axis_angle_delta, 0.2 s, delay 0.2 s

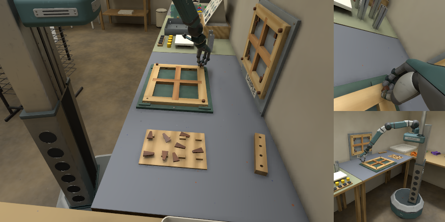R 644 314 852, -13 0 -99, 92 38 -12, 6, tips 13 35 124, 24 56 125, 6 56 124. Base. Camera 255 -753 1366, 14 78 -62, 99 -17 1

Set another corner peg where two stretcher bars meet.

position: -0.1 -0.1 -0.3; rotation: -0.19 0.97 0.13 0.2; gripper: 0.8; thumb: 0.0 -0.2 0.0; index: 0.0 0.2 0.0; middle: 0.0 0.2 0.0
